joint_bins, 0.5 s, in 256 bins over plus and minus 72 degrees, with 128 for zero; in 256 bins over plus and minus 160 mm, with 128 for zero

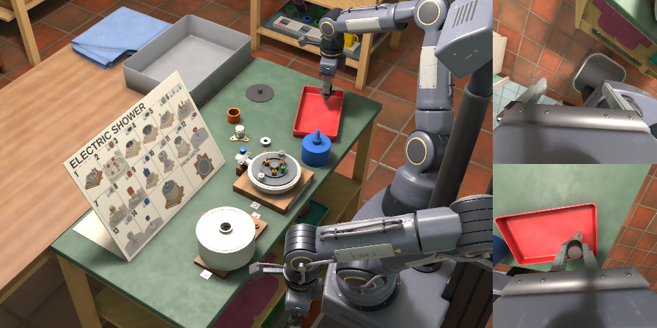R joints 30 23 16 91 -28 65 -22, 455 -389 80, 0 0 -100, 31 -95 0, 29. L joints 17 -37 -20 135 -30 70 -2, 129 370 113, 0 0 -100, 42 -91 0, 110. Torso joints 416. Base. Camera -177 1031 1277, 39 -59 -71, -84 -55 0

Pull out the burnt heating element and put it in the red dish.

129 134 125 131 125 118 129 0 128 128 128 128 128 128 128 255 128 128 128 128
